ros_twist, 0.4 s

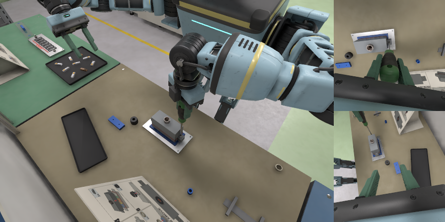R 503 -261 1166, 6 66 -75, 100 -9 1, 49. L 428 95 1059, 0 1 -100, 34 94 1, 33. Base. Camera 731 288 1504, -47 -41 -78, -65 76 -1

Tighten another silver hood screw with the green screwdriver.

right_twist: {linear: {x: 0.000, y: 0.000, z: 0.000}, angular: {x: 0.00, y: 0.00, z: 0.00}}
right_gripper: {position: 0.049}
left_twist: {linear: {x: -0.002, y: -0.002, z: 0.122}, angular: {x: 0.00, y: 0.00, z: 0.04}}
left_gripper: {position: 0.000}
cmd_vel: {linear: {x: 0.000, y: 0.000}, angular: {z: 0.000}}
